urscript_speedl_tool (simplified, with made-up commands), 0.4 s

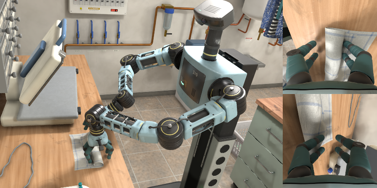R -158 783 1002, -71 66 -25, -63 -75 -20, 26, tips 19 -21 131, 19 22 131, -19 22 131, -19 -22 131. L -93 827 869, 8 100 2, -94 8 -32, 66, tips 19 41 131, 19 -41 131, -19 -41 131, -19 41 131. Base. Camera 845, 6 49 87, 99 -11 0

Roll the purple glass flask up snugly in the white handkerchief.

right: speedl(in_tool([0.001, 0.027, 0.037, 0.00, 0.00, 0.00]), a=5)
right: rq_move(156)
right: set_thumb([-0.001, -0.003, 0.001])
right: set_index([0.000, 0.000, 0.000])
right: set_middle([0.000, 0.000, 0.000])
right: set_ring([0.000, 0.000, 0.000])
left: speedl(in_tool([0.000, -0.001, 0.000, 0.00, 0.00, 0.00]), a=5)
left: rq_move(103)
left: set_thumb([0.000, 0.000, 0.000])
left: set_index([0.000, 0.000, 0.000])
left: set_middle([0.000, 0.000, 0.000])
left: set_ring([0.000, 0.000, 0.000])
set_base([0.000, 0.000, 0.000])
